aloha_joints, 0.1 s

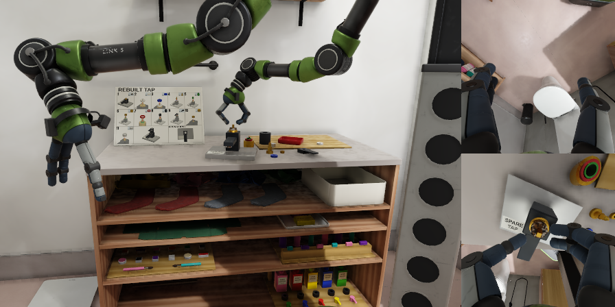R joints 4 20 71 37 -70 116, 634 -196 129, 2 2 -100, -60 -80 -3, 33, tips 0 -26 130, 12 25 131, -12 24 131. L joints 41 32 52 -27 -114 -45, 443 593 129, 0 0 -100, -100 0 0, 126, tips 0 75 145, 12 -74 147, -12 -74 147. Torso joints 782. Base. Camera -142 906 344, 56 -79 -24, -81 -58 1
[0.712, 0.565, 0.901, -0.475, -1.986, -0.790, 1.00, 0.000, 0.075, 0.145, 0.012, -0.074, 0.147, -0.012, -0.074, 0.147, 0.074, 0.347, 1.239, 0.641, -1.219, 2.021, 0.26, 0.000, -0.026, 0.130, 0.012, 0.025, 0.131, -0.012, 0.024, 0.131, 0.782, 0.000, 0.000, 0.000]

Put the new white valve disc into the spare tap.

[0.712, 0.565, 0.900, -0.475, -1.986, -0.790, 1.00, 0.000, 0.075, 0.145, 0.012, -0.074, 0.147, -0.012, -0.074, 0.147, 0.070, 0.351, 1.222, 0.632, -1.208, 2.019, 0.26, 0.000, -0.025, 0.129, 0.012, 0.025, 0.130, -0.012, 0.024, 0.130, 0.782, 0.000, 0.000, 0.000]
